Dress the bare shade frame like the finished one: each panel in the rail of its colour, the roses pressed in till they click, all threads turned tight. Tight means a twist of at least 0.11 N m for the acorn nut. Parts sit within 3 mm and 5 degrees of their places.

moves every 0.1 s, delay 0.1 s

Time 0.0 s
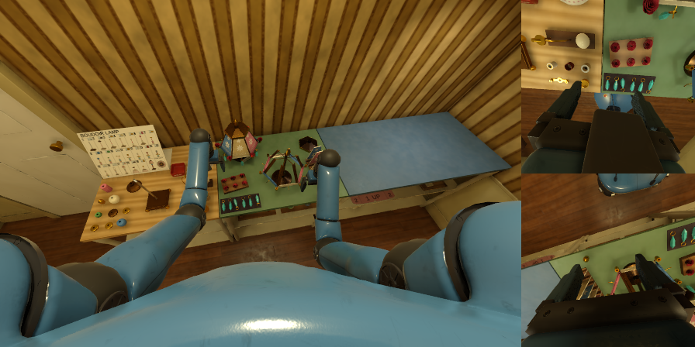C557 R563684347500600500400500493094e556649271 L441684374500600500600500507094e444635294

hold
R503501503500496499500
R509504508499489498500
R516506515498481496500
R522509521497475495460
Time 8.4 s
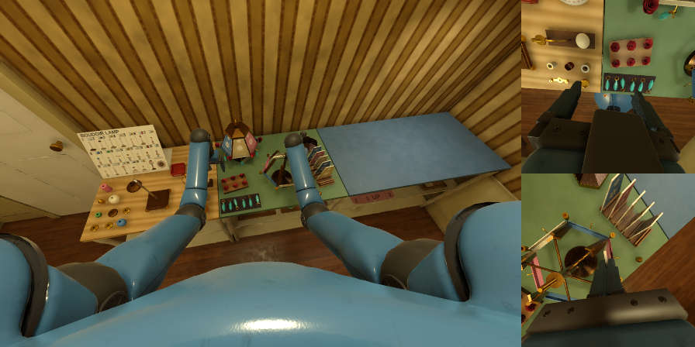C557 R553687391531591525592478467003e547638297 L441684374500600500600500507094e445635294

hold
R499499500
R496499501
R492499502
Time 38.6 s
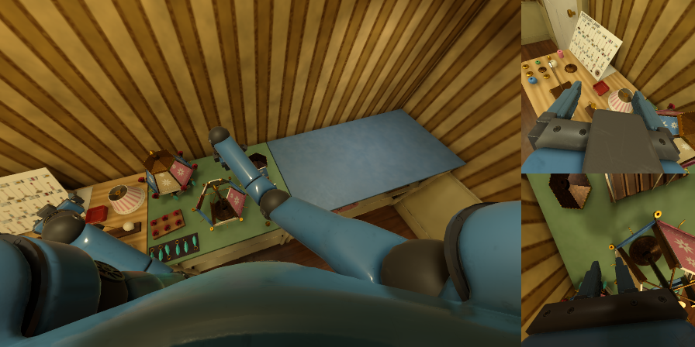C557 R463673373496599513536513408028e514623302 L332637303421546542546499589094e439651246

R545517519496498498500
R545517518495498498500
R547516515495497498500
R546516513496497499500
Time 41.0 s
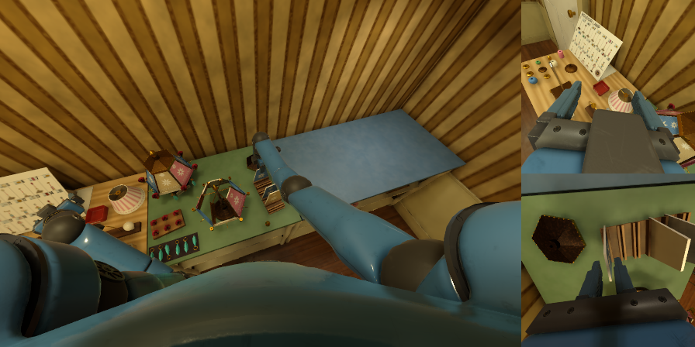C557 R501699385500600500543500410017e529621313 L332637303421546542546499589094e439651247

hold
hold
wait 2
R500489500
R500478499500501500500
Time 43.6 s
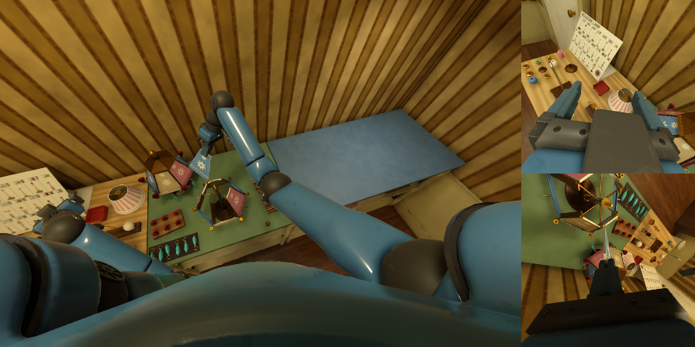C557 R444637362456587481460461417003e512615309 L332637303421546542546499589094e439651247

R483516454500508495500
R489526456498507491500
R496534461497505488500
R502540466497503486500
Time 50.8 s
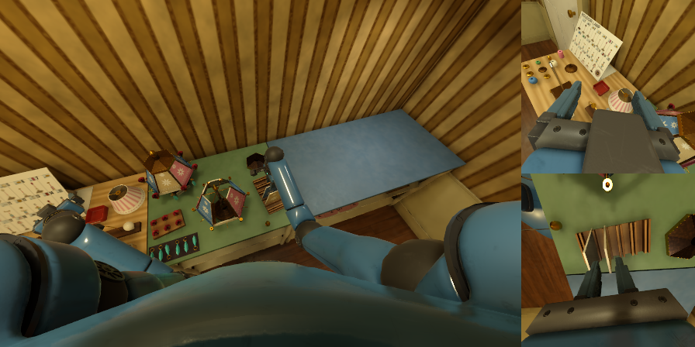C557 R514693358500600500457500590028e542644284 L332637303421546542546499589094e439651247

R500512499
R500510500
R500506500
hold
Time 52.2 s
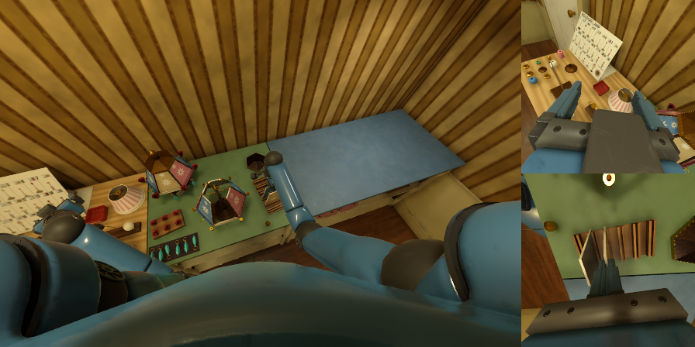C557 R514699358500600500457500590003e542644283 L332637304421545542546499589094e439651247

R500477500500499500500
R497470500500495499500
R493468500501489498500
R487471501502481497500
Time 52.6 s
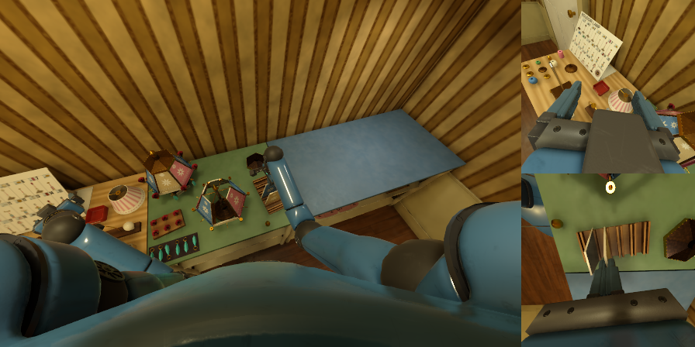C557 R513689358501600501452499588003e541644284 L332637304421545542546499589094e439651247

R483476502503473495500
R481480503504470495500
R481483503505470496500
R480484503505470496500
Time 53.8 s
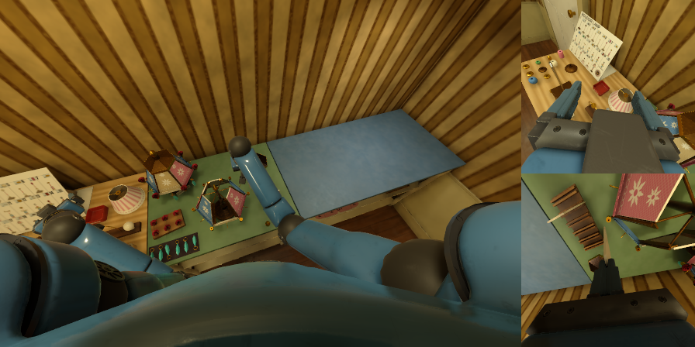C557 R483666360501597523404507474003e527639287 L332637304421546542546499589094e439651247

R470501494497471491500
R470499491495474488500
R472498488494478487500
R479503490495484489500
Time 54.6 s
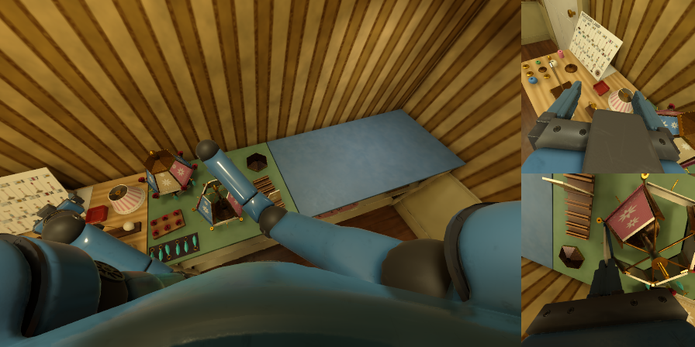C557 R465668355514598516435521427003e512630291 L332637304421546542546499589094e439651247

hold
R500499499
hold
hold
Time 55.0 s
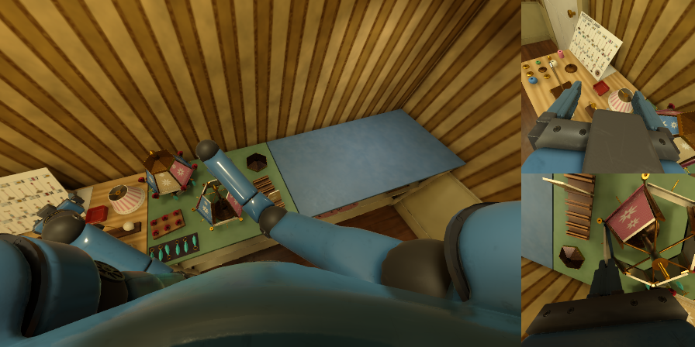C557 R465668354514598516436521426003e512630291 L332637303421546542546499589094e439651247

R501500500
R501502500
R501505500
R500506500
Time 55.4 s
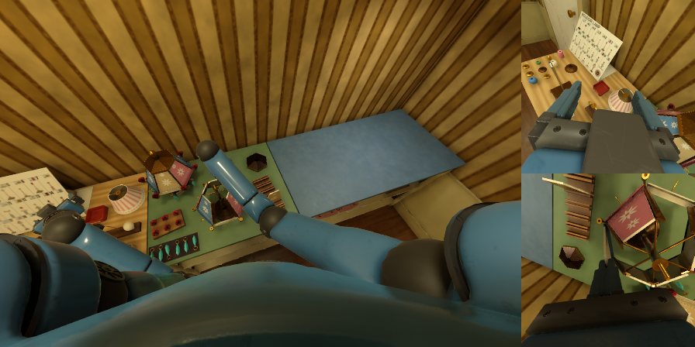C557 R465669354514598516436521426003e512630291 L332637304421545542546499589094e439651247

R500505500
R500505499
R500505499
R500505499
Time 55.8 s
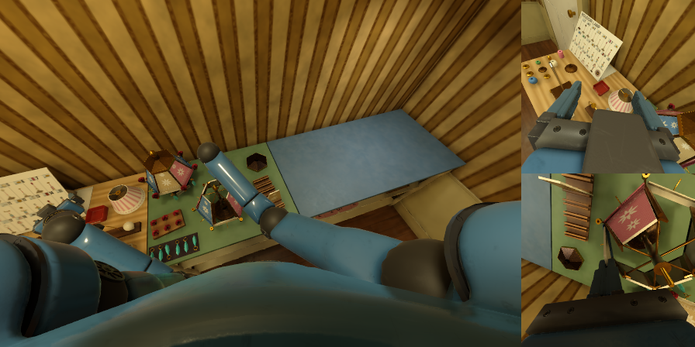C557 R465672354514598516435521427003e513631290 L332637303421546542546499589094e439651247

R500505499
R499505499500500499500
R499505499
R499504499501500500500
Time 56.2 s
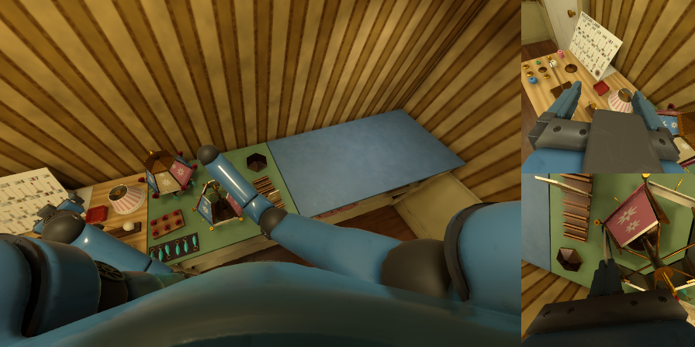C557 R464674354515598516436521426003e513631290 L332637304421545542546499589094e439651247

hold
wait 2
R500500500500500500510
hold
hold
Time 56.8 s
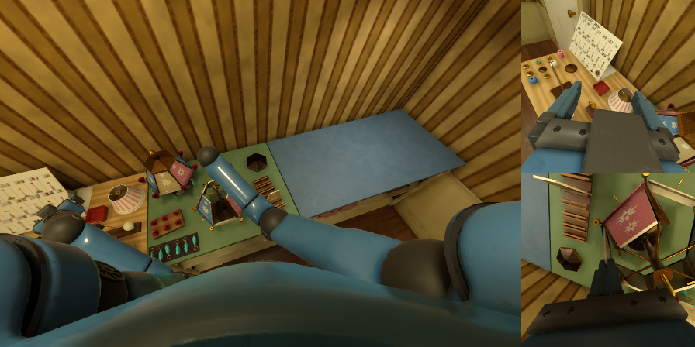C557 R464675354515597517436522427003e513631289 L332637304421545542546499589094e439651247

hold
hold
hold
R500500500
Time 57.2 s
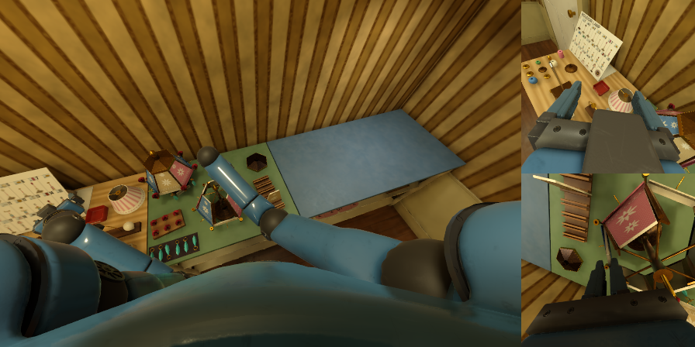C557 R464675354515597517436522427013e513631289 L332637303421546542546499589094e439651247

R498500498
R495500494
R494499492
R494499493
R496500496
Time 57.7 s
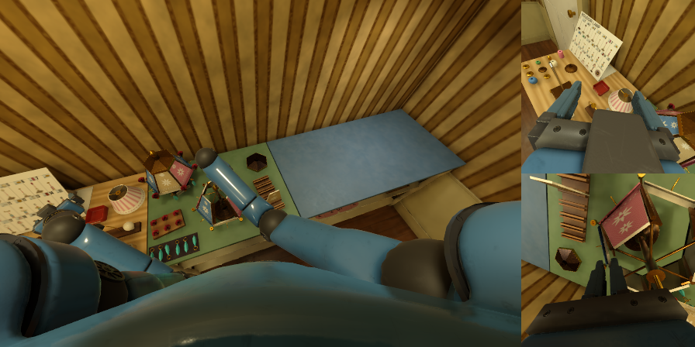C557 R463675352515597517436522427013e512631288 L332637303421546542546499589094e439651247

hold
hold
R498490497
R497481496500501501500
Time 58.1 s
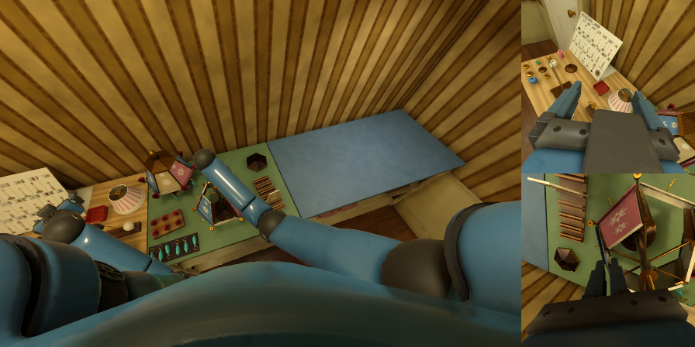C557 R462675351515597517436522427013e512631288 L332637304421546542546499589094e439651247

R500479503501505504500
R507483512502510508500
R518494523502516512500
R526505530501521515515
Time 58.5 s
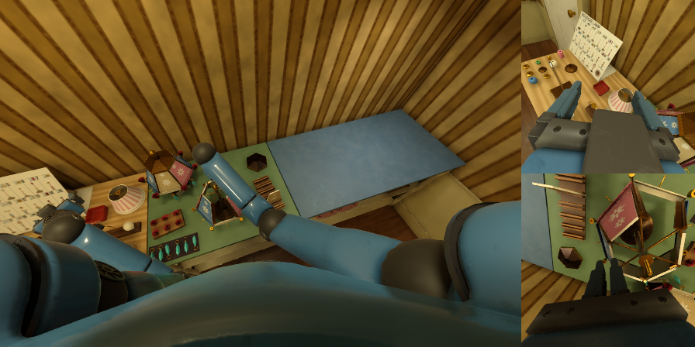C557 R462667352510598518429519432013e513631289 L332637304421546542546499589094e439651247

R529511524499525514500
R529512513496526512500
R526512500492526509500
R523511491489526507500
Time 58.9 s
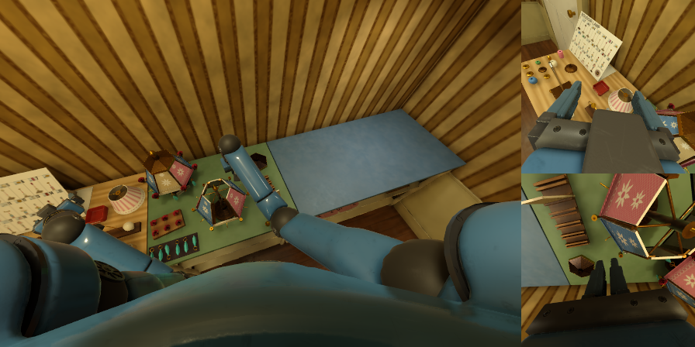C557 R472670361497599516409504458013e522635292 L332637303421546542546499589094e439651246

R523512487487526506500
R525513489487526506500
R527514492488526507500
R527515495489526508500
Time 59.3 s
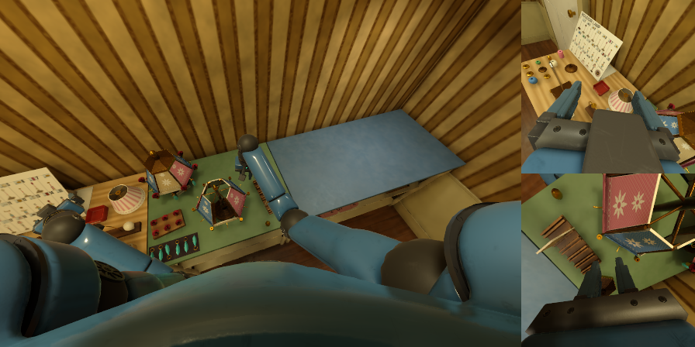C557 R485676358488599500401488503028e531638291 L332637304421546542546499589094e439651247

R526517497490526508500
R524518497491526509500
R524518496491526508500
R524517496490526507500
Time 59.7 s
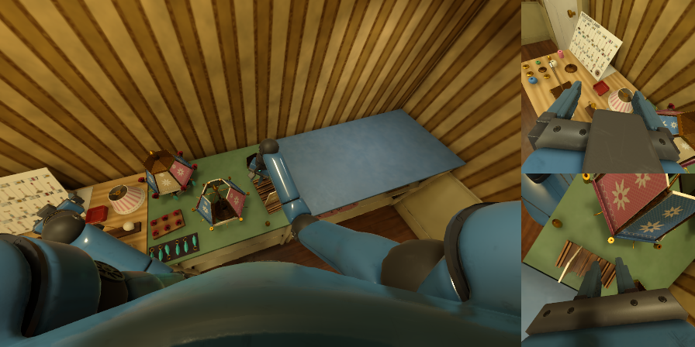C557 R496683356473596492412479544028e540642287 L332637303421545542546499589094e439651247

R526511494488526506500
R529505491486525505500
R531499489484522504500
R530497488483519502500
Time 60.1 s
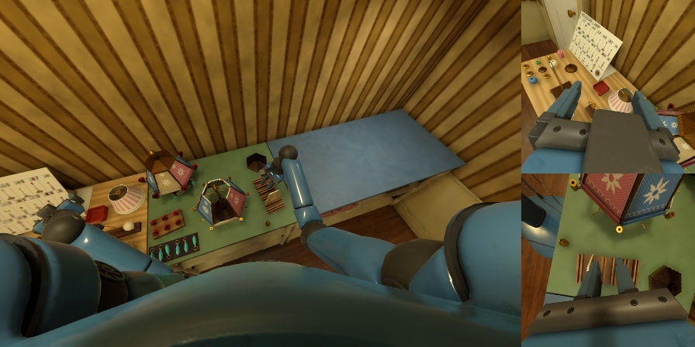C557 R508688353460591488439484577028e547645283 L332637304421546542546499589094e439651247

R522501490487513501500
R513507493492507501500
R506507496496503500500
hold
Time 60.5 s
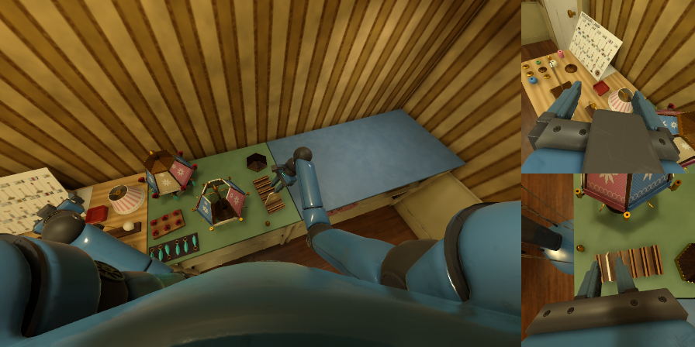C557 R518689349454586479457499590028e551646282 L332637304421545542546499589094e439651247

hold
hold
R500506501
R499513501
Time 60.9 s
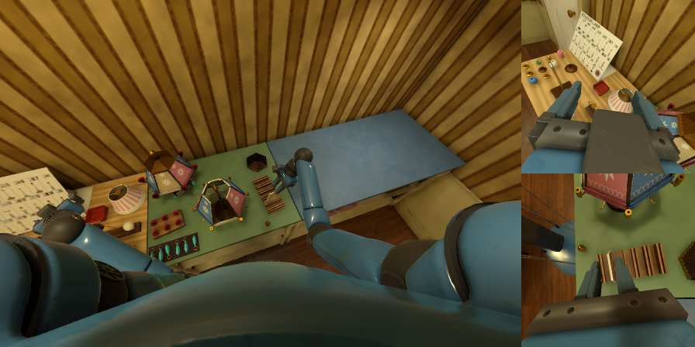C557 R518690349454586479457500590028e552646282 L332637304421546542546499589094e439651247

R499515500
R500514500
R500512500
R500510500
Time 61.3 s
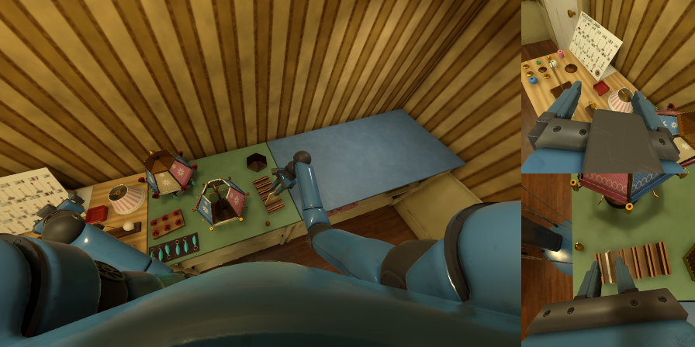C557 R518696349454586479457500590028e552646282 L332637303421546542546499589094e439651247

R500506500
hold
hold
R500499500500499500472
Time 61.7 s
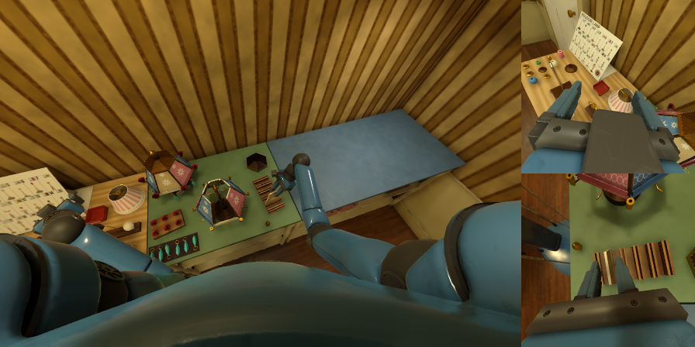C557 R518699349454586479457500590028e551646282 L332637304421545542546499589094e439651247

hold
hold
hold
hold
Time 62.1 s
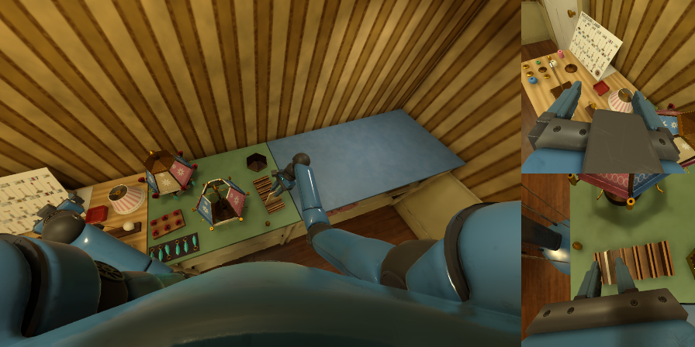C557 R518699349455586478456500590024e551646282 L332637303421546542546499589094e439651247

hold
hold
hold
R500490500
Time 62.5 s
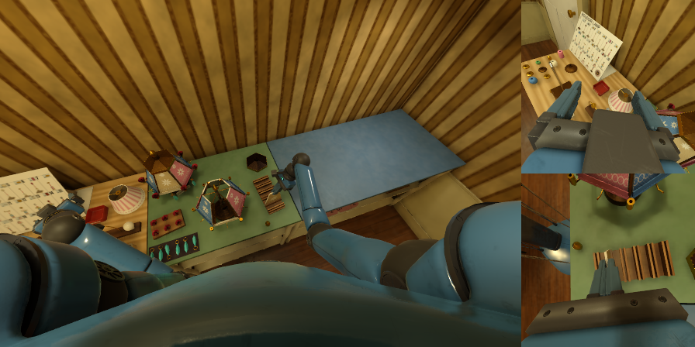C557 R518699349455586478456500590003e551646282 L332637304421545542546499589094e439651247

R500480500501501500500
R497475497
R492473492501502502500
R483475481502506505500
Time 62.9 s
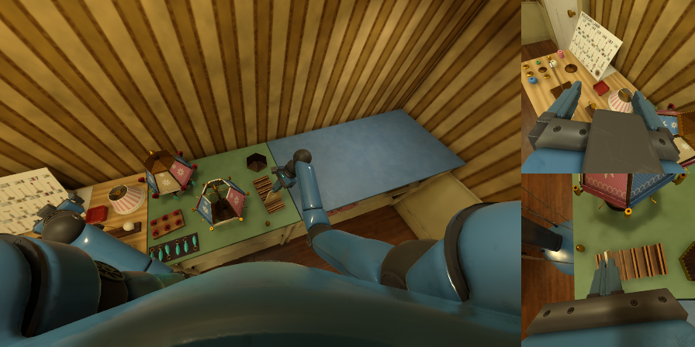C557 R517690348454587480458499591003e551646281 L332637303421545542546499589094e439651247

R475477470503509507500
R474475466502508507500
R476471465499506506500
R476469467498505505500
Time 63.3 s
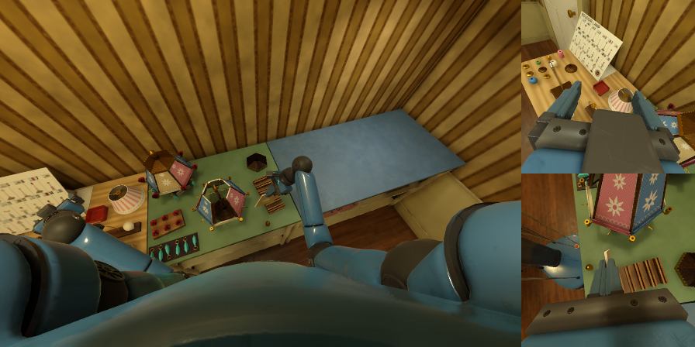C557 R507679336445583489469492595003e552650268 L332637304421545542546499589094e439651247

R473470470497503504500
R467474473496501503500
R461479477496500501500
R457485482495500499500
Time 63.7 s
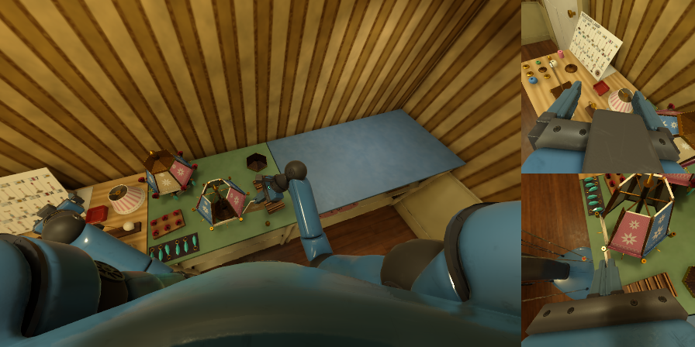C557 R494667323441580487473495596003e551651260 L332637304421545542546499589094e439651247

R454490486495500497500
R453494490496499495500
R452497494496498493500
R455500499496497493500
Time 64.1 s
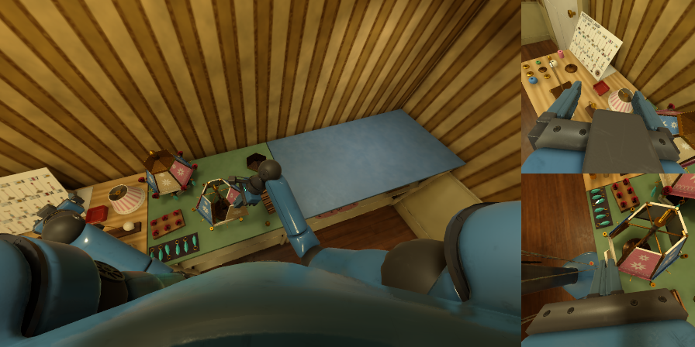C557 R474663317446582481472503596003e545650266 L332637304421545542546499589094e439651247

R460504501497497493500
R472509501498497495500
R486512501
R496508500
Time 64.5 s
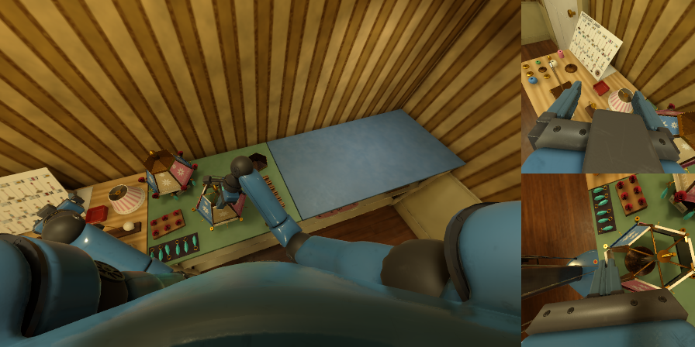C557 R459665317455586476468510594003e534646274 L332637303421546542546499589094e439651247

R500502500501500500500
hold
hold
hold
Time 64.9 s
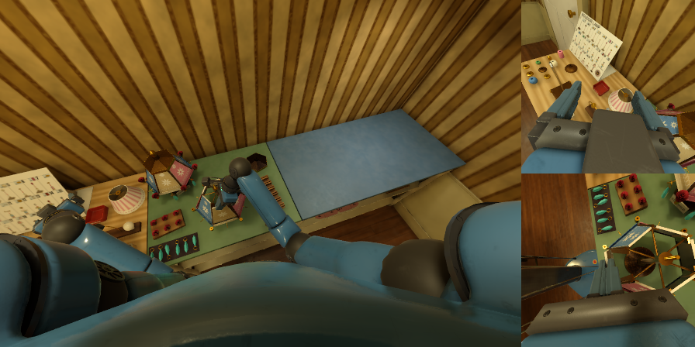C557 R458667317455586476468510594003e533646275 L332637304421545542546499589094e438651247

R500500500
R500501500
R501503500499500500500
R501505500
